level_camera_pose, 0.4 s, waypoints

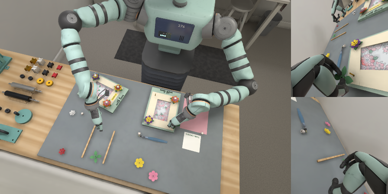R -191 830 285, 0 100 0, 23 0 -97, 18, tips 14 18 91, 14 61 92, 6 36 63. L 179 838 288, 1 100 0, 85 0 52, 5, tips 14 -24 91, 15 -48 93, 5 -37 55. Base. Camera 911, 3 88 47, 100 -4 0
R452707321500600500523500403018t500500500i500500500m500500500 L545710322501600500585500552005t500500500i500500500m500500500 B500500500

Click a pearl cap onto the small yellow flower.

R428709335500600500506500400019 L540714323501600500586499551000t501495498i502506496
